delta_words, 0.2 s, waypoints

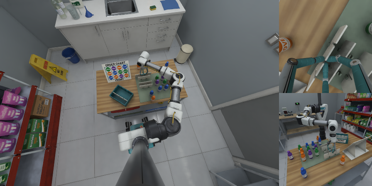R 45 983 641, 0 100 0, 19 0 -98, 6, tips 0 -9 199, 6 5 200, -10 6 200. Base. Camera 1855, 0 93 37, 100 0 0

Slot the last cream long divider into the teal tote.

R up 10 tipaway 0 close 6t500505499i495496498m506497498 B500500500
